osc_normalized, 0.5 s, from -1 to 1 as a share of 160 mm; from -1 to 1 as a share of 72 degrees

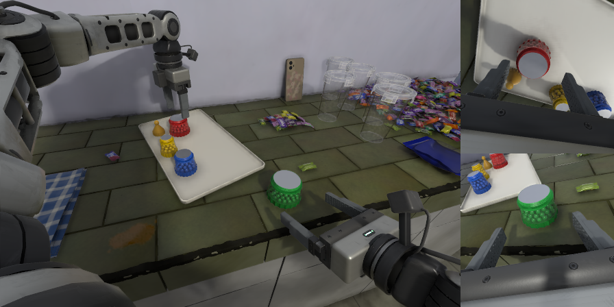R 394 63 39, 47 82 -32, 87 -50 0, 97. L 490 496 85, 0 0 -100, -25 -97 0, 77. Base. Head 34 38. Camera 111 49 356, 65 45 -61, 57 -83 0

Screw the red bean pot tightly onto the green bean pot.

[0.136, 0.232, -0.050, -0.006, -0.004, 0.000, -0.76, 0.001, 0.039, -0.194, 0.000, 0.000, 0.000, -0.28, 0.000, 0.000, 0.000, 0.000, 0.000]
